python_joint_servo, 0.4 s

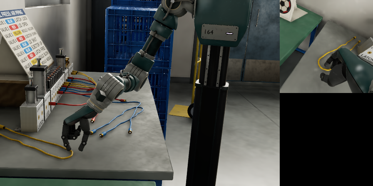R joints 8 24 -5 94 -8 -79 84, 537 -359 29, 25 9 -97, 31 -95 -1, 11, tips 15 28 124, 15 65 125, 6 44 74, -10 40 66, -21 39 59. Torso joints 762. Base. Camera 1370 104 492, -92 -28 -28, -31 95 5
arm.servo_j([0.144, 0.425, -0.082, 1.642, -0.145, -1.383, 1.459])
arm.gripper.move(0.011)
arm.move_thumb(0.015, 0.028, 0.124)
arm.move_index(0.015, 0.065, 0.125)
arm.move_middle(0.006, 0.044, 0.074)
arm.move_ring(-0.010, 0.040, 0.066)
arm.move_little(-0.021, 0.039, 0.059)
torso.move(0.762)
base.move(0.000, 0.000, 0.000)

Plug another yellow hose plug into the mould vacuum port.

arm.servo_j([0.142, 0.423, -0.077, 1.576, -0.151, -1.314, 1.467])
arm.move_thumb(0.015, 0.029, 0.124)
arm.move_index(0.015, 0.066, 0.125)
arm.move_middle(0.006, 0.043, 0.074)
arm.move_little(-0.021, 0.040, 0.059)
